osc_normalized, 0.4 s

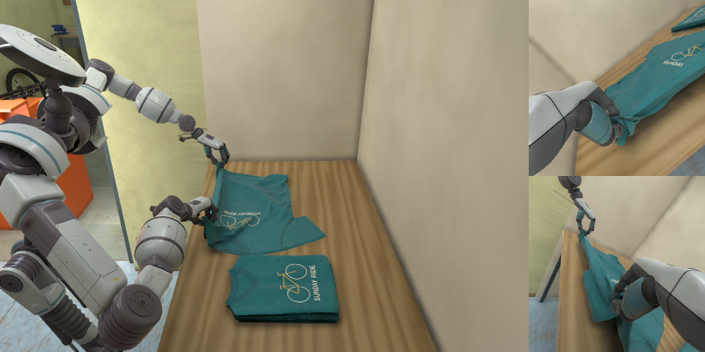R 470 157 89, 21 29 -93, 53 77 36, 0, tips 23 53 151, 31 72 154, 6 68 152. L 466 656 87, 19 -3 -98, -97 17 -19, 0, tips 23 -52 151, 30 -74 155, 5 -69 153. Base. Camera 709 -1120 994, -1 88 -48, 100 0 -1

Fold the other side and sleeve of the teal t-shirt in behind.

[-0.078, 0.000, -0.095, -0.012, 0.006, -0.002, 1.00, 0.000, 0.000, 0.000, 0.000, 0.000, 0.000, 0.000, 0.000, 0.000, -0.075, -0.002, -0.097, 0.003, 0.026, -0.003, 1.00, 0.000, 0.000, 0.000, 0.000, 0.000, 0.000, 0.000, 0.000, 0.000, 0.000, 0.000, 0.000]
